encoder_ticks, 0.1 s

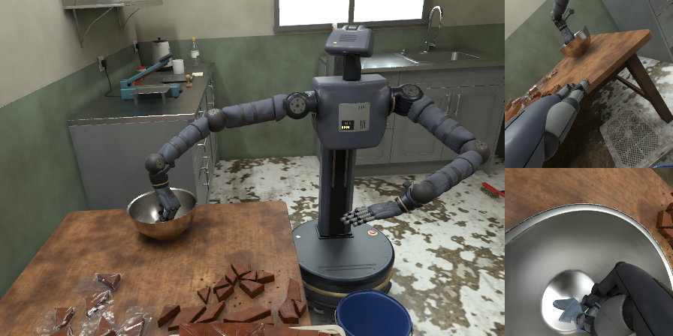R joints 16 85 -34 48 -68 72 65, 323 -759 664, -6 -44 -90, 38 82 -43, 0, tips 15 33 124, 21 47 124, 4 46 125, -13 47 121, -28 49 109. L joints 61 33 -83 92 -70 45 119, 458 -14 654, -3 -27 -96, 13 95 -28, 30, tips 56 -104 74, 27 -143 97, 4 -154 102, -18 -145 98, -40 -123 85. Torso joints 505. Camera 1585 -420 1433, -91 0 -42, 2 100 -5
2233,3013,1662,2592,1275,2863,2792,0,15,33,124,21,47,124,4,46,125,-13,47,121,-28,49,109,2740,2428,1100,3096,1252,2558,3400,30,56,-104,74,27,-143,97,4,-154,102,-18,-145,98,-40,-123,85,505

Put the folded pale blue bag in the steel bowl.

2234,2994,1659,2577,1266,2854,2784,0,15,37,123,20,45,124,4,46,124,-13,47,121,-28,49,109,2740,2427,1099,3095,1252,2558,3400,29,55,-104,74,27,-143,97,4,-156,100,-18,-145,98,-40,-123,84,505
